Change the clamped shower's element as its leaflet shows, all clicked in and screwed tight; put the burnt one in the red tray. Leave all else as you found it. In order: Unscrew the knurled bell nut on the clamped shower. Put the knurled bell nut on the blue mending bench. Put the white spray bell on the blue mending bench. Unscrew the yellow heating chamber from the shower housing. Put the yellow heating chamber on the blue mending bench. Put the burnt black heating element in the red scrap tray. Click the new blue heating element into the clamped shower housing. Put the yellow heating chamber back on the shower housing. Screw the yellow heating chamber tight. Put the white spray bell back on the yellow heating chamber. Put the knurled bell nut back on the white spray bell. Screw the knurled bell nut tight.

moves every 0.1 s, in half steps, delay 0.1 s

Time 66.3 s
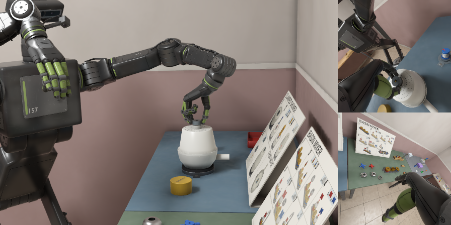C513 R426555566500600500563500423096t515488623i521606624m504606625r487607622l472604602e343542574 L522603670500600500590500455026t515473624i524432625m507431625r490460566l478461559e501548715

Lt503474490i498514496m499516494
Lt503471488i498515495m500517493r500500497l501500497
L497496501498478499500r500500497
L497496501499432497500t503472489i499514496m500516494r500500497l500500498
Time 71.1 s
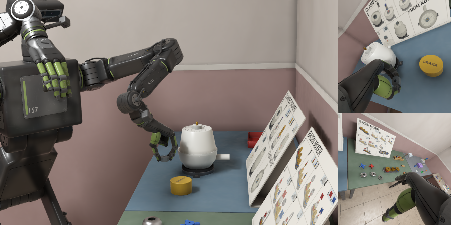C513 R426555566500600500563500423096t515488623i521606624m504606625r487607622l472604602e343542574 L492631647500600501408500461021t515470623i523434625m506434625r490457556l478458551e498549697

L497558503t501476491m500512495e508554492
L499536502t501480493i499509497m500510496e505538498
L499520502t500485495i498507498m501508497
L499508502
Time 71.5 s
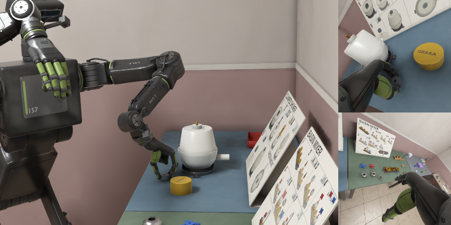C513 R426555566500600500563500423096t515488623i521606624m504606625r487607622l472604602e343542574 L492645648500600500408500460021t515470623i524435624m506434625r490457556l478458551e499559695

hold
L499502502500502500500t502479493i499510497m500511496
Lt503472489i498514496m499514494
Lt504466485i498517495m499517493
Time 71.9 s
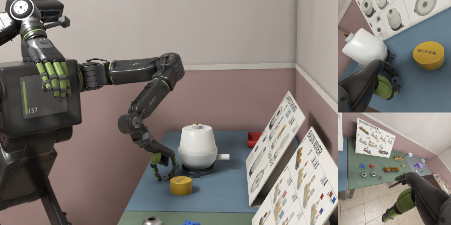C513 R426555566500600500563500423096t515488623i521606624m504606625r487607622l472604602e343542574 L492646648500600500408500461022t515471623i523434624m507434625r490457556l478458551e499560695

Lt503469487i498515495m499515494
L499500502t502476492i498511497m500512496
L499498502t501485496i499507498m500507498
Lt501496499i500502499m500502499
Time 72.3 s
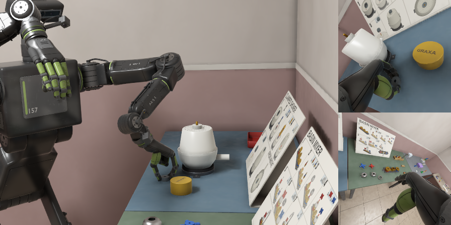C513 R426555566500600500563500423096t515488623i521606624m504606625r487607622l472604602e343542574 L492646648500600500408500461021t514470623i524435625m506434625r490457556l478458551e499560695

L499498502t500501500i500499500m500499500
Lt500503500i500497500m500497500
Lt500505500i500495500m500495500
Lt501510500i500490500m500491500r500501502l500501501
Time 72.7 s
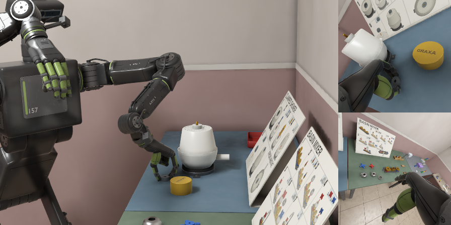C513 R426555566500600500563500423096t515488623i521606624m504606625r487607622l472604602e343542574 L492646648500600500408500461025t514473624i524433625m506432625r490457556l478458551e500560695

Lt501511500m500492500r500502506l501502505
Lt501508501r500501504l500502504
L498494499t500502501i499497501m500497501r500503504l501501506
L498478499t500499501i500499501r500502504
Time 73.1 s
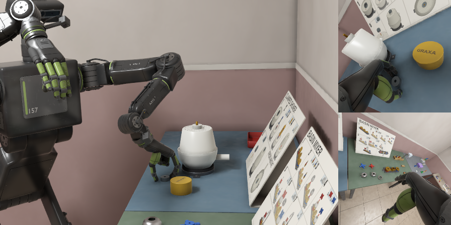C513 R426555566500600500563500423096t515488623i521606624m504606625r487607622l472604602e343542574 L492646648500600500408500461045t515484624i524423625m506423625r490459560l478460555e500560695

L499454502t500494500i500502500m500501500r500500505l501500503
L500424504t500487498i500506499m500506498r500499501l501500500
L502402505500502500500t499500500i500502500m500502500r500499502l500500501e498446530
L505386504500504500500t500504500e495436535
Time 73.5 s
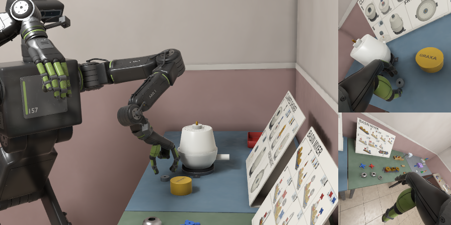C513 R426555566500600500563500423096t515488623i521606624m504606625r487607622l472604602e343542574 L492636648500600500408500461038t515478624i524425625m506424625r490460565l479461559e500555698

L507376505500506500500e493438541
L509372509500508500500i500499500e491444546
L521384518500516500500t500501500
L548412539502540501500
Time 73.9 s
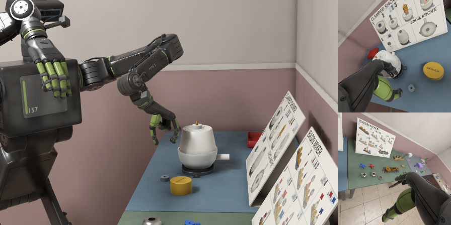C513 R426555566500600500563500423096t515488623i521606624m504606625r487607622l472604602e343542574 L494611649500600500406500465042t515481624i524425625m506424626r490460566l479461559e498542707

L574444559502562501500
L587472571500572500500
L585488570499572497500
L574496561499564497500
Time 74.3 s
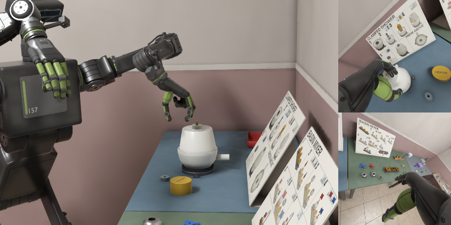C513 R426555566500600500563500423096t515488623i521606624m504606625r487607622l472604602e343542574 L508597660499600500400499504043t515482624i524424625m506424626r490460566l479461559e498546736

L557502545501550498500
L531508525501530498500
L511510509501514498500
L501508503
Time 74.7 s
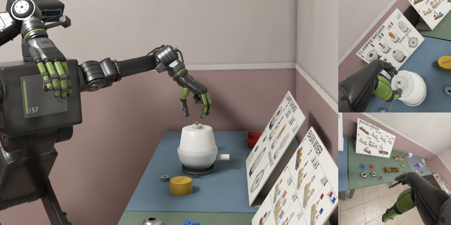C513 R426555566500600500563500423096t515488623i521606624m504606625r487607622l472604602e343542574 L520598670500600500408500540043t515482624i524424625m506424626r490460566l479461559e493560756

L499504502
hold
hold
L497498501
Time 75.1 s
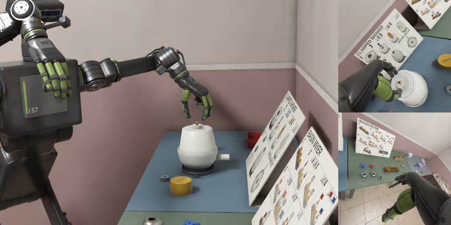C513 R426555566500600500563500423096t515488623i521606624m504606625r487607622l472604602e343542574 L521599670500600500409500542043t515482624i524424625m506424626r490460566l479461559e493561757

hold
L497498501
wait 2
L496500500
L497516501
L498530499
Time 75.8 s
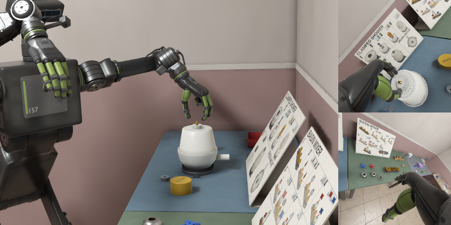C513 R426555566500600500563500423096t515488623i521606624m504606625r487607622l472604602e343542574 L521600671500600500409500542043t515482624i524424625m506424626r490460566l479461559e493561757

L498532499
L497526501
L497512501
hold
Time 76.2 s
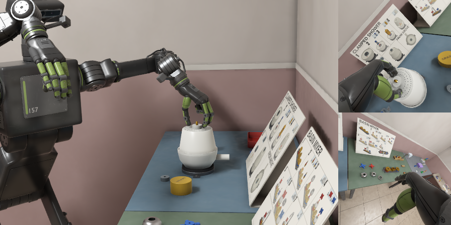C513 R426555566500600500563500423096t515488623i521606624m504606625r487607622l472604602e343542574 L521606670500600500409500542043t515482624i524424625m506424626r490460566l479461559e493562758

hold
Lt500495500i500505500m500505500
hold
Li500505500m500505500
